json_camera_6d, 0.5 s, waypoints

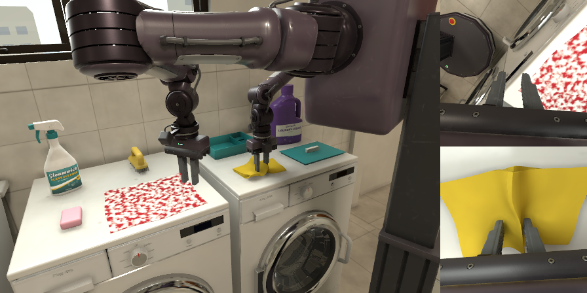R 162 82 1072, 4 93 36, 90 -19 39, 28. L -80 86 726, 5 93 36, -88 -13 45, 22. Base. Camera 1335, -5 -93 -35
{"right": {"position": [0.162, 0.082, 1.072], "rotation": [-0.430, -0.307, 0.849, 0.902, -0.190, 0.388], "gripper": 0.028}, "left": {"position": [-0.080, 0.086, 0.726], "rotation": [-0.470, 0.335, -0.817, -0.881, -0.130, 0.454], "gripper": 0.022}, "base": [0.000, 0.000, 0.000]}

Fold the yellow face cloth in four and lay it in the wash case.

{"right": {"position": [0.165, 0.085, 1.073], "rotation": [-0.428, -0.304, 0.851, 0.903, -0.193, 0.385], "gripper": 0.007}, "left": {"position": [-0.080, 0.085, 0.726], "rotation": [-0.470, 0.335, -0.817, -0.881, -0.130, 0.454], "gripper": 0.022}, "base": [0.000, 0.000, 0.000]}
